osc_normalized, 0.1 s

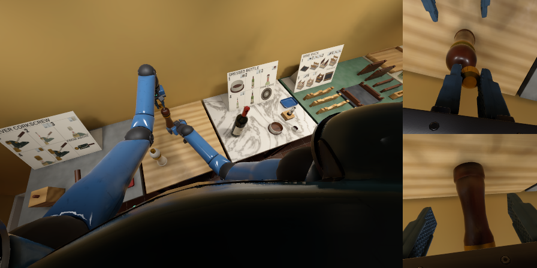R 612 38 103, 69 32 -65, -42 91 0, 94. L 674 85 259, -1 0 -100, -17 99 0, 24. Base. Camera 93 -17 897, 45 -12 -88, -26 -97 0

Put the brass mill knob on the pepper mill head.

[0.000, 0.000, 0.000, 0.000, 0.000, 0.000, -1.00, 0.020, -0.022, 0.000, 0.001, 0.002, 0.019, 1.00, 0.000, 0.000, 0.000]
